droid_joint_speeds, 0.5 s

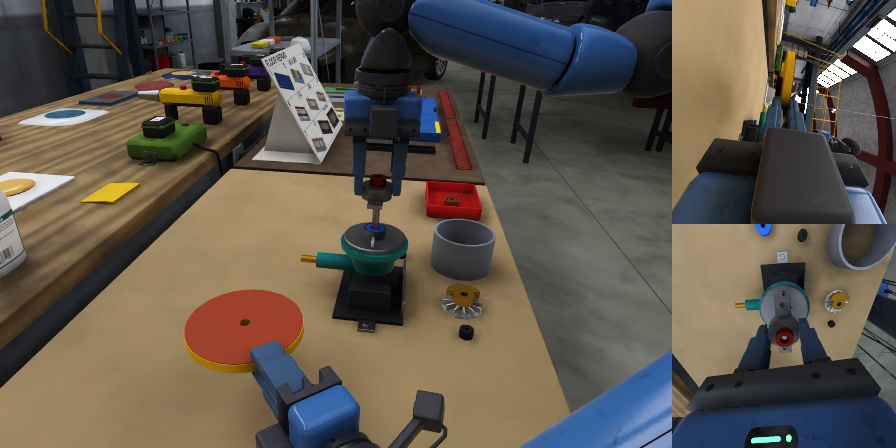R joints -21 18 88 0 -106 -91, 511 -54 180, 0 0 -100, -93 -37 0, 41. L joints 29 9 39 107 -72 -45, 523 230 95, 80 -59 0, 0 0 100, 10. Torso joints 845. Base. Camera 336 523 416, 34 -83 -44, -92 -39 1

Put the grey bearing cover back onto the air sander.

[0.00, -0.02, -0.21, 0.00, 0.24, 0.00, 0.67, 0.00, 0.00, 0.00, 0.00, 0.00, 0.00, 1.00, 0.000, 0.000, 0.000, 0.000]
